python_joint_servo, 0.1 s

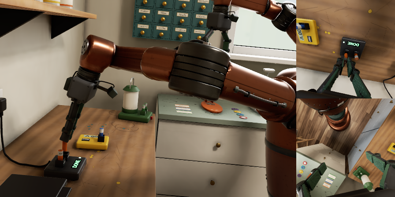R joints 135 45 -91 78 -51 97 -120, 510 14 342, 0 0 -100, 0 100 0, 138. L joints 39 104 -31 103 89 -77 59, 564 646 114, 22 18 -96, -64 76 0, 13. Torso joints 274. Camera -209 1097 444, 69 -69 -22, -69 -72 9
right.servo_j([2.359, 0.781, -1.593, 1.356, -0.888, 1.691, -2.086])
right.gripper.move(0.138)
left.servo_j([0.686, 1.815, -0.538, 1.802, 1.559, -1.343, 1.033])
left.gripper.move(0.013)
torso.move(0.274)

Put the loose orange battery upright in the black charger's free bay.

left.servo_j([0.677, 1.811, -0.544, 1.804, 1.551, -1.329, 1.037])
left.gripper.move(0.000)
